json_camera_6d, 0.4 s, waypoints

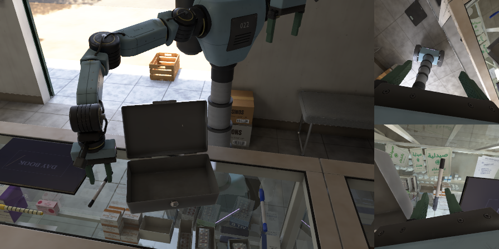R -249 156 878, 1 83 56, -99 9 -11, 38. L 307 -289 980, 0 82 57, -82 32 -47, 110. Camera 1660, 0 -82 -57
{"right": {"position": [-0.249, 0.156, 0.878], "rotation": [0.139, 0.556, -0.820, -0.990, 0.088, -0.109], "gripper": 0.038}, "left": {"position": [0.307, -0.289, 0.980], "rotation": [0.567, 0.468, -0.678, -0.824, 0.319, -0.468], "gripper": 0.110}}

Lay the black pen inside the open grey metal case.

{"right": {"position": [-0.248, 0.168, 0.886], "rotation": [-0.237, 0.550, -0.801, -0.972, -0.130, 0.198], "gripper": 0.038}, "left": {"position": [0.308, -0.289, 0.980], "rotation": [0.566, 0.468, -0.678, -0.824, 0.319, -0.468], "gripper": 0.110}}
